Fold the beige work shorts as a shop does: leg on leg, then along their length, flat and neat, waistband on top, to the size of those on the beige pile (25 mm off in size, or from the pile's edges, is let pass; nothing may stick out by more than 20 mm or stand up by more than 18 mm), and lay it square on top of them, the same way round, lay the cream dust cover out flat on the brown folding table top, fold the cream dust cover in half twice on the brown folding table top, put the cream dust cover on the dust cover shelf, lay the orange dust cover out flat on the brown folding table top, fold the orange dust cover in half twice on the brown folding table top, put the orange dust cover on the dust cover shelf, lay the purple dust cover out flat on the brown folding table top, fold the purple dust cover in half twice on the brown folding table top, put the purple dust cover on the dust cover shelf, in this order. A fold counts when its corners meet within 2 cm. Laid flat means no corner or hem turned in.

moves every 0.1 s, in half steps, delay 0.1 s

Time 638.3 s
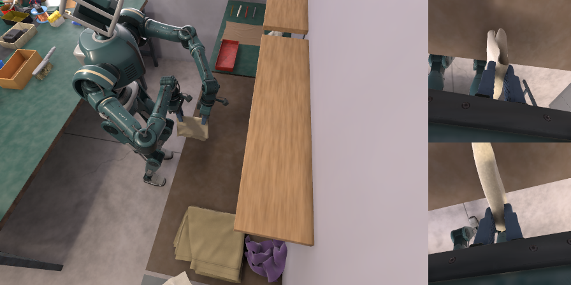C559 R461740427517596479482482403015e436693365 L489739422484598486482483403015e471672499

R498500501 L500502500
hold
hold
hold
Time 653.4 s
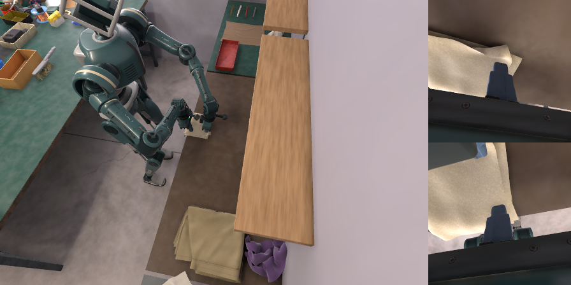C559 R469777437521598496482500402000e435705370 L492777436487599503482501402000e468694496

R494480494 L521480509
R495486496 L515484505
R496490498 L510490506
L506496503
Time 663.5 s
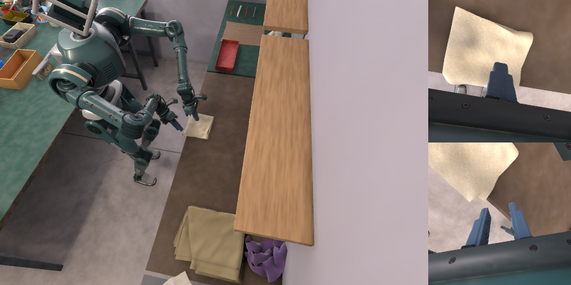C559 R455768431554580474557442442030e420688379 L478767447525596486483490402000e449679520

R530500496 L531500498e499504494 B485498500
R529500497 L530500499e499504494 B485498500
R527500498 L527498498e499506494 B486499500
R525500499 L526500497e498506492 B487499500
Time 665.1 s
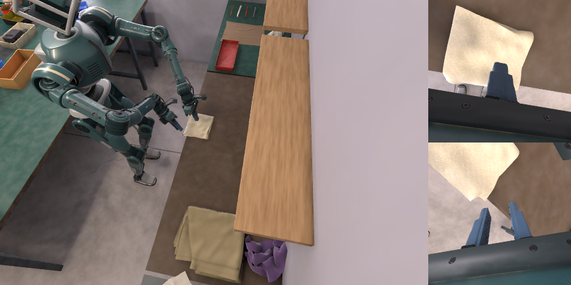C559 R455768431554580474557442442030e406687382 L478767447525596486483490402000e434684517

hold
hold
R500498500e499502498 L500498500e501502502
Re500504496 Le502504503
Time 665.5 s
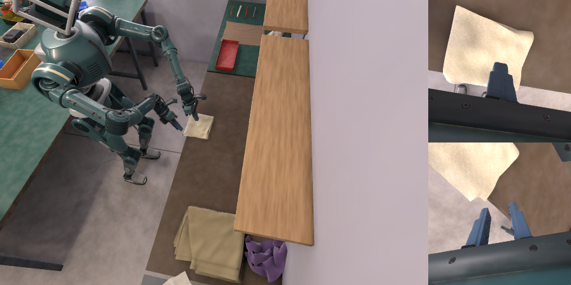C559 R455768431554580474557442442030e406687382 L478767447525596486483490402000e434684517

Re500508496 Le503508505
Re499510494 Le502510508
Re499512494 Le501510506
R500498500e498514492 Le502514508
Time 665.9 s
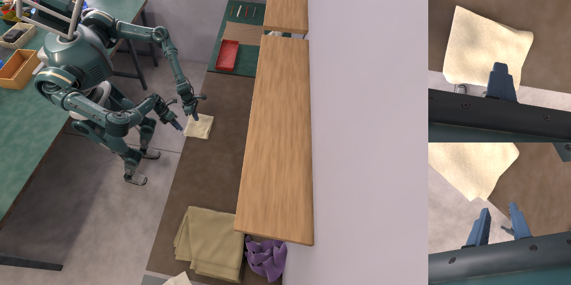C559 R455768431554580474557442442030e406689381 L478766447525596486483490402000e434686518

Re498514492 Le502516508
Re498516492 Le502516508
Re496516493 Le500516507
Re499516494 Le500516507
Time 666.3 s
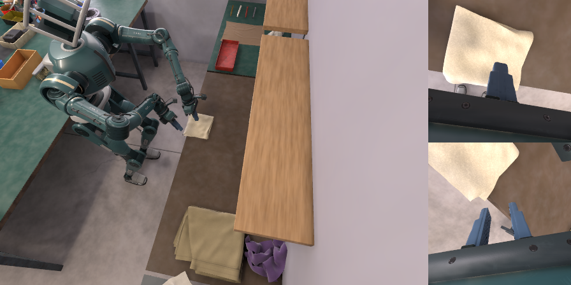C559 R455768431554580474557442442030e406693379 L478766447525596486483490402000e434689520

Re497518495 Le500518507
Re497516495 Le500518507
Re497516495 Le499516503
R500502500e498514497 Le499514503
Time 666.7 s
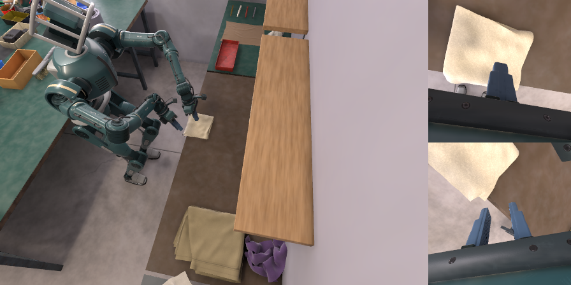C559 R455768431554580474557442442030e405696378 L478766447525596486483490402000e434693521

Re498512497 Le499514503
L500502500
Re499506498 Le500506500
hold
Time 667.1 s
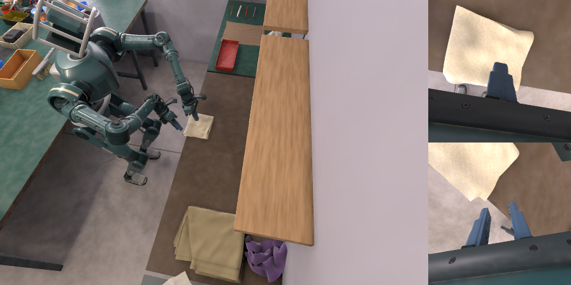C559 R455768431554580474557442442030e404698378 L478767447525596486483490402000e434695522

hold
hold
R496506500497494495500
R488510503494488490500
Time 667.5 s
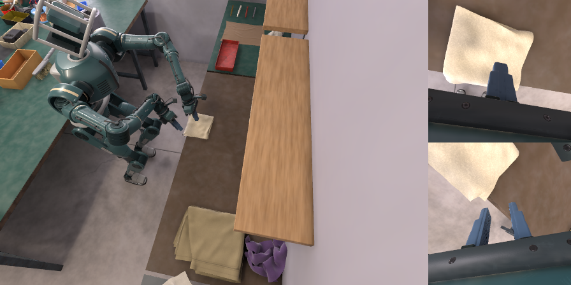C559 R455768431556579474557441443030e404698377 L478767447525596486483490402000e434695522

R479514503491482484500
R473518506488478479500 L500500500
R472520507487476477500
R474520508487476477500
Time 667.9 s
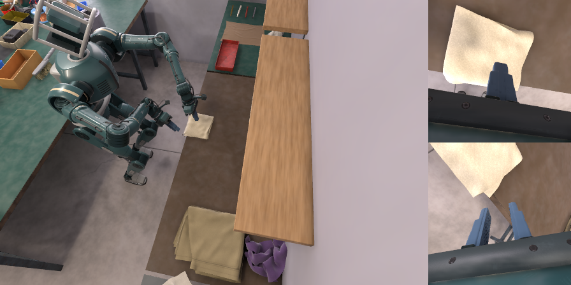C559 R449772432570568478556429457030e404702377 L478767447525596486483490402000e434695522

R477518509487474477500
R479518508485474478500
R482518508485474478500
R486516508487476477500e495538496
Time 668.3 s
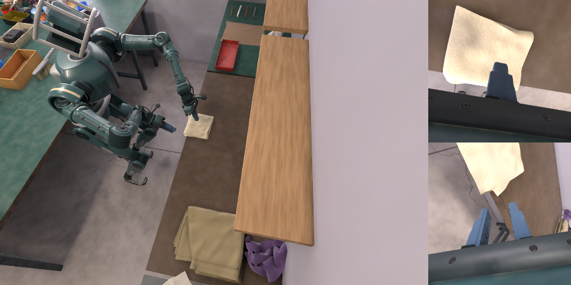C559 R445776434584553487549416476030e404706377 L478767447525596486483490402000e434695522

R490518510489476476500e489550488
R494520510488478475500e486558492
R497530511488482472500e487568501
R496540514491488468500e486580508
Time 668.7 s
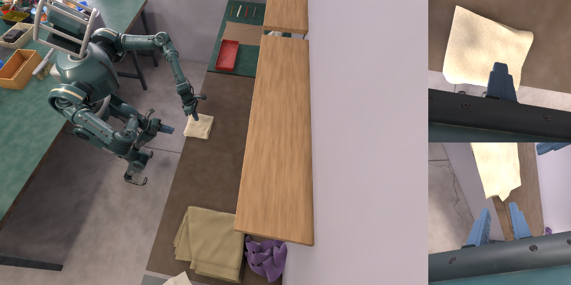C559 R443782437595533498532406491030e402719376 L478767447525596486483490402000e434695522

R496538514492490470500e482580513
R498530513494492473500e481566511
R500524512495494480500e484548509
R501516509496496486500e488534507
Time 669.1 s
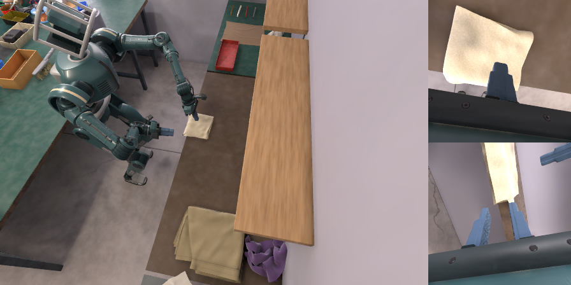C559 R442788439599516502516401496030e398733378 L478767447525596486483490402000e434695522

R500508504
hold
hold
R500500500500498500500
R500500500500498500488
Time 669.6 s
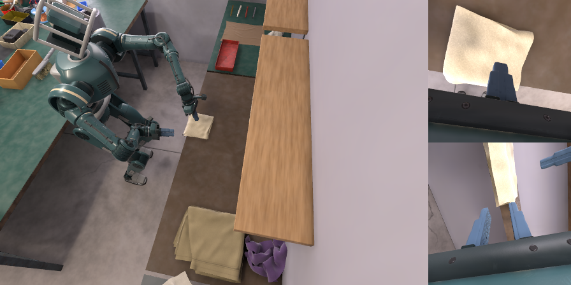C559 R442789440599513503513401497030e397735379 L478767447525596486483490402000e434695522

R501498495 L504504495
R503492489e487500482 L509510488
R506488483e476502470 L512516481502500499500
R508486477e471500466 L517520478502500496500
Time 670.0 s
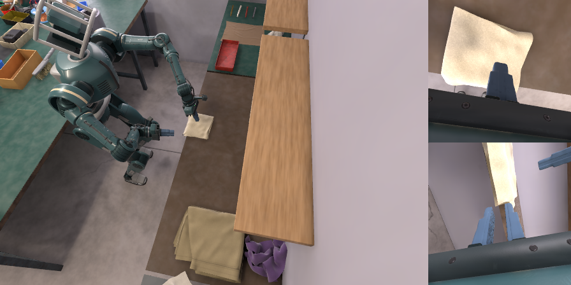C559 R443788438599513503513401497018e395735375 L479768445525596486483490402000e434697518

R512484477e471498466 L519522477
R515484478e472498468 L518524476501500497500
R517488481e478496474 L518524476501500495500
R519490485e486496483 L516524477
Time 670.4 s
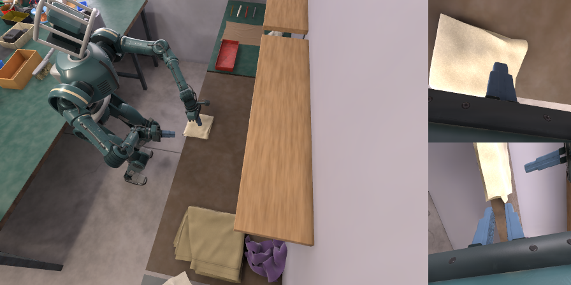C559 R446784433599513503514401497018e389735368 L484774440528595488483492402000e432703510

R526496489 L512526477501500497500
R531498494 L509528479
R535500496 L507528480
R536502498 L505526481
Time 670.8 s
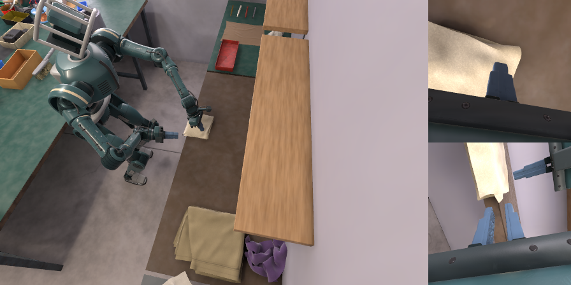C559 R453784431599513504513401497018e389733368 L486780435529595488483493402000e430709502

R534504499 L503522485
R530504499 L501518490
R522502499 L501512495
R516502500 L501510497
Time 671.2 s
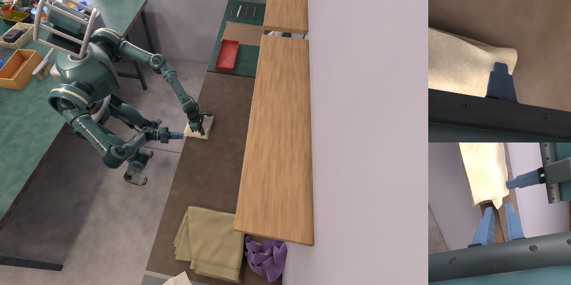C559 R459784431599513504513401497018e391733369 L486783433529595488483493402000e427713498

Re507494505
hold
hold
hold
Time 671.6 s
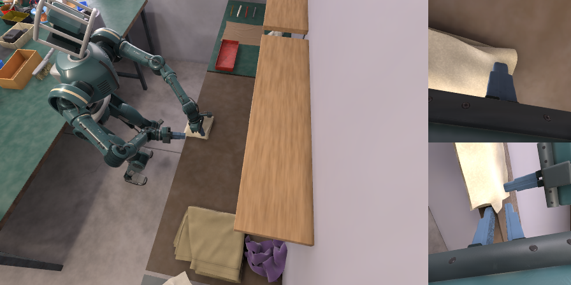C559 R460785431599513504513401497018e392732370 L486784433529595488483493402000e427713497

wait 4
R501502497500500500494
hold
R500500500
R500500500500500500496
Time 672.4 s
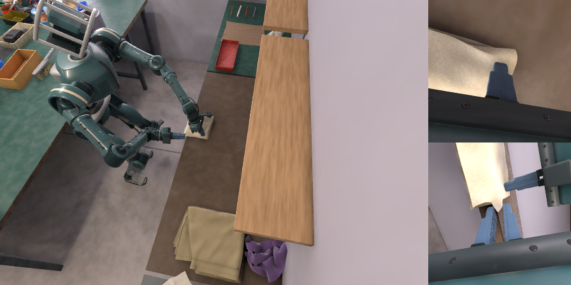C559 R460785431599513504513401497012e392733370 L486784433529595488483493402000e427713497

hold
R500500500500500500497
hold
hold
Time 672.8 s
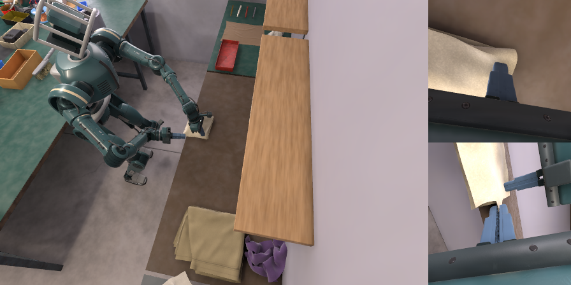C559 R460785431599513504513401497002e392733370 L486784433529595488483493402000e427713497

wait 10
L499502498
hold
L500502500
hold
hold
hold
R497500502
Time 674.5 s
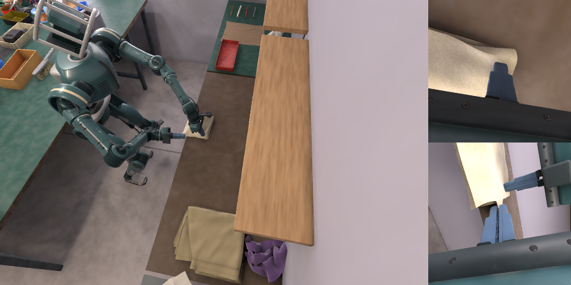C559 R460785431599513504513401497002e392733370 L486784433529595488483493402000e427713497

R495500503
R493500504
R493500504
R493500504
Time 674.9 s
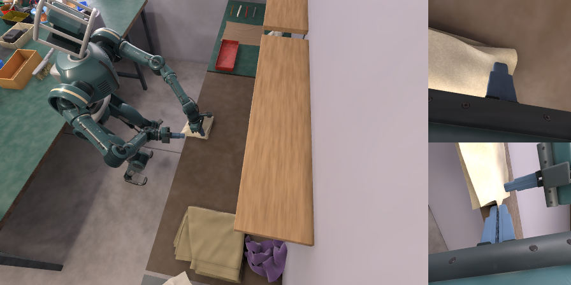C559 R459785432599513504513401497002e391733370 L486784433529595488483493402000e427713497

R493500504502500499500
R491500505 L502502499
R490502503
R492502502
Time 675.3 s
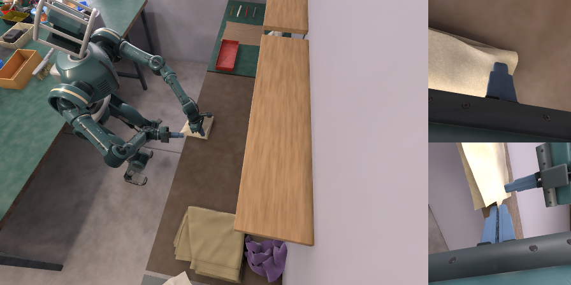C559 R457785432599513504513401496002e391734370 L486784432529595488483493402000e427713497

R492500502
R490500503
R490500503
R491500505
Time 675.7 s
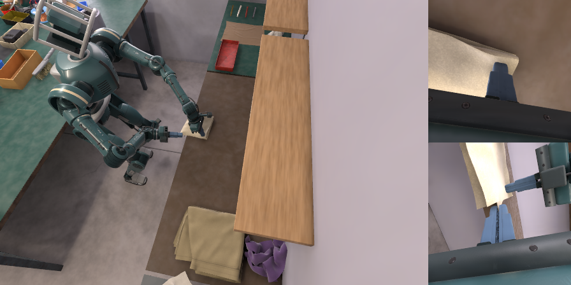C559 R456785433599513504513401497002e391734370 L486784432529595488483493402000e427713497

R493500504
R495500503
hold
hold
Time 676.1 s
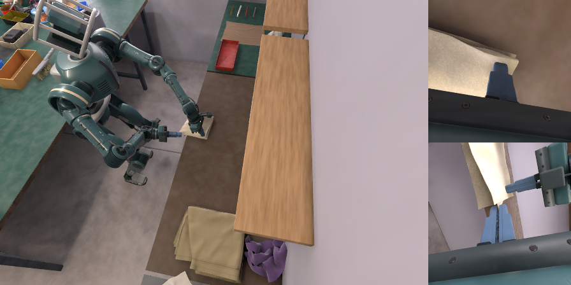C559 R455785434599513503513401497002e391735370 L486784432529595488483493402000e427713497

hold
R498500501500500500518
hold
R500500500
hold
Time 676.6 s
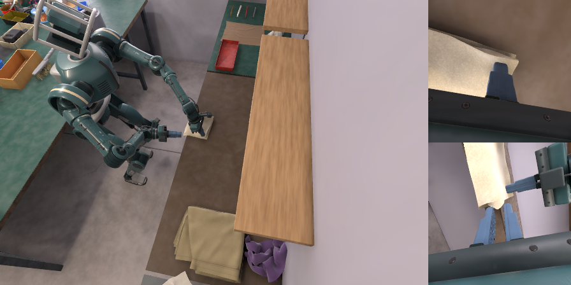C559 R454785434599513503513401496020e391735370 L486784432529595488483493402000e427713497

hold
hold
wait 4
R490500499500500500540 L501500502501498497500
R477502497500500500540 L501496502500498496500
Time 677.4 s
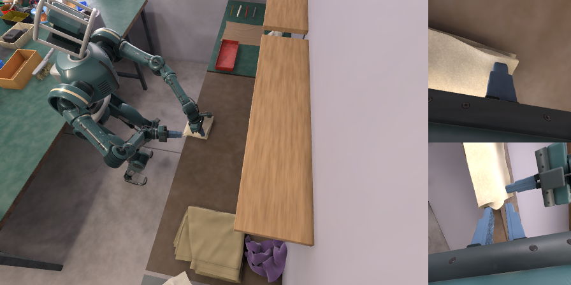C559 R454785434599513503513401496021e390735370 L486784432530595488483493402000e427713497

R467504498500500500540 L500484504499498491500
R463506500498500501532e494504497 L497472511498500489500
R472506512499500498500 L491466521498500492500
R487506521500500496500 L488468530
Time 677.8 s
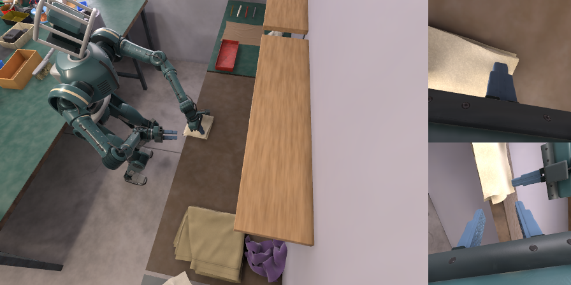C559 R447786434599512504513401497057e389737369 L485779435536592487483493402000e431707504

R495508528500500496500 L484472537
R499506531500500496500 L484476540
R499506535498500497500 L484476540
R500506537498500497500 L485476541
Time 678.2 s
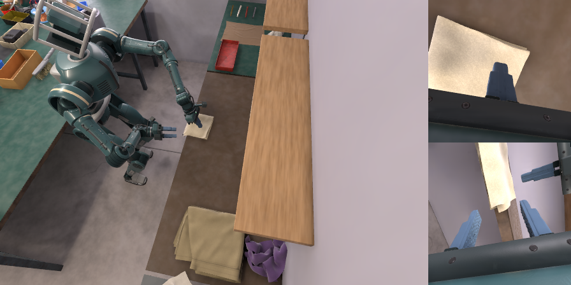C559 R446787441600509504509400498062e391741375 L482774443536592487483493402000e434700516

R501508534e515516533 L485476541e505466541
R501506534501500497500 L485478539
R502504531 L487480533
R503504529499500498500 L488482530
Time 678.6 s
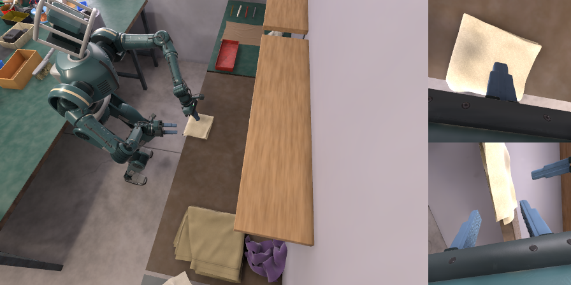C559 R446789448600507503508400498062e393745382 L478769451536592487483493402000e434693525

R502504520499500498500 L491486524
R501502513 L493492516
R501500506 L498496508
hold
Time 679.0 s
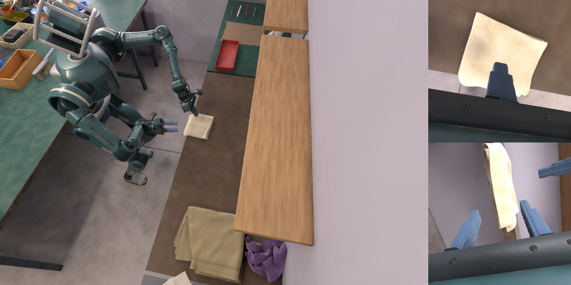C559 R447789451600507503507400498062e394747384 L477766455536592487483493402000e434691530

hold
hold
R506500499
R513500499
R520498498
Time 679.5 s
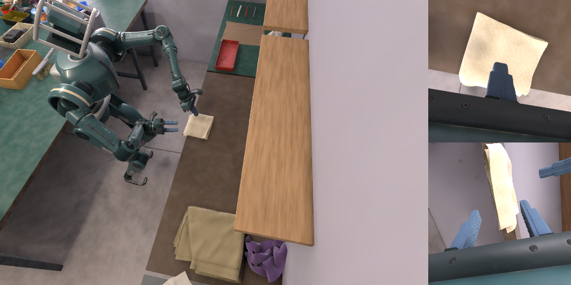C559 R448789451600507503507400498062e394746385 L477766455536592487483493402000e434691530

R522498499
R524498498
R526498497e511490503
R526498497e512490505
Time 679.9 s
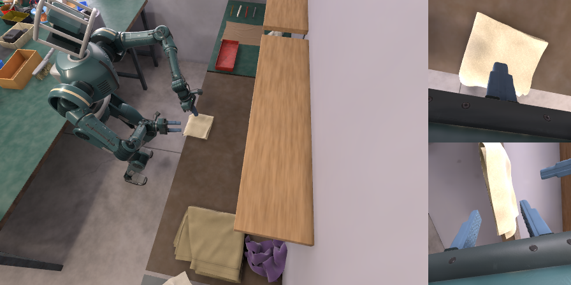C559 R453789451600507503507400498062e395745385 L477767455536592487483493402000e434691530

R527498498
R526498497
R526498497
R526498497
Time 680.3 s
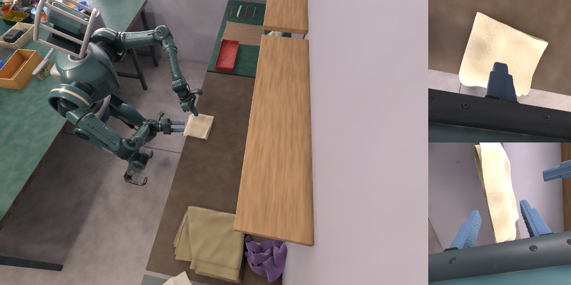C559 R459788450600507503507400498062e397743385 L477766455536592487483493402000e434691530

R524498498
R520494498
R513488499
R501482502
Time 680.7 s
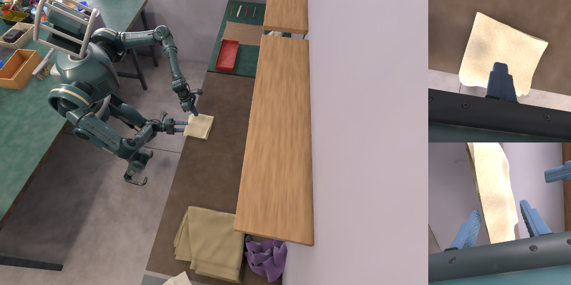C559 R464787450600507503507400498062e398742385 L477766455536592487483493402000e434691530

R489478502
R487478501e503488494
R488478503e504488495
R490480503e502492496
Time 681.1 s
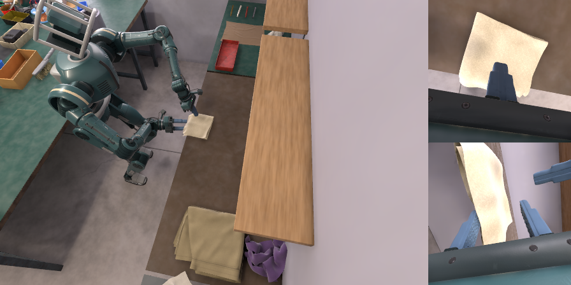C559 R461781450600507503507400498062e398740384 L477766455536592487483493402000e434691530

R491482501e501492495
R496484500
R498490501
R500494500
